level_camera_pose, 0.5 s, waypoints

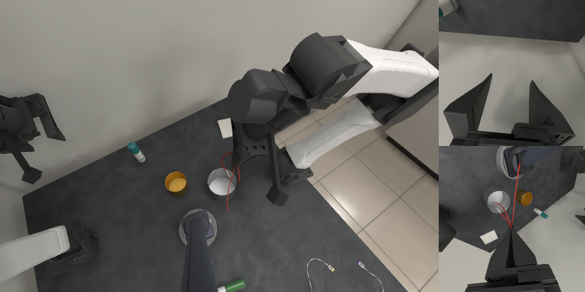R 35 411 190, -47 88 10, -86 -42 -29, 0. L -442 456 267, -15 89 44, -92 4 -39, 75. Camera 628, 0 87 50, 100 0 0
R509603297453588510414458471000 L389614317485589544408504461075

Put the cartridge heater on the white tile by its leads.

R505608341483598511404481519000
